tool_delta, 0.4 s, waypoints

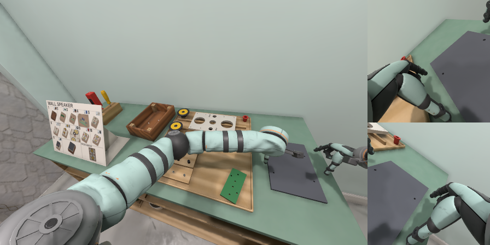R 460 489 283, -23 97 10, 32 -3 95, 61, tips 13 -11 103, 13 89 104, 6 36 63. L 281 490 344, 12 99 -1, -32 3 -95, 61, tips 13 11 103, 13 -89 104, 5 -37 63. Base. Head 34 29. Camera 526, -9 64 77, 99 13 0

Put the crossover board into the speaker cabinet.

R502500500500500500501t500500500i500500500m500500500 L499501501500500500501t500500500i501500500m501501500 B500500500
